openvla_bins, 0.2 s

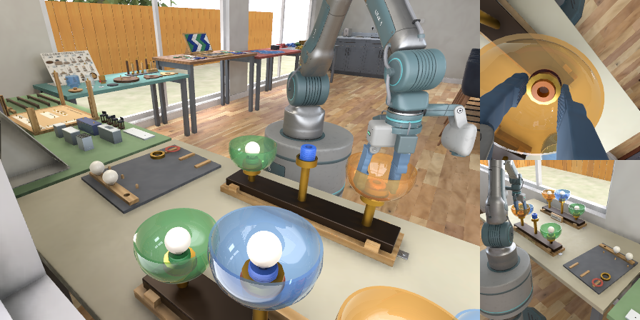R 333 58 635, 5 90 44, 99 2 -15, 54. Base. Camera 484, 1 -90 -44

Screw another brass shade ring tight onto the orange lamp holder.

124 132 121 126 205 167 129 128 128 128
